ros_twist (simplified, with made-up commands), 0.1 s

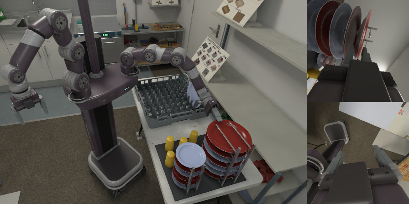R 127 -445 440, 0 -1 -100, 0 -100 1, 94. L 694 290 292, 85 -48 -22, 19 -11 98, 26. Base. Camera 955 -538 1083, -52 56 -65, 72 70 3

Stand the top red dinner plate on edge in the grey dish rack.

right_twist: {linear: {x: 0.000, y: 0.000, z: 0.000}, angular: {x: 0.00, y: 0.00, z: 0.00}}
right_gripper: {position: 0.094}
left_twist: {linear: {x: 0.000, y: 0.000, z: 0.000}, angular: {x: 0.00, y: 0.00, z: 0.00}}
left_gripper: {position: 0.000}
cmd_vel: {linear: {x: 0.000, y: 0.000}, angular: {z: 0.00}}
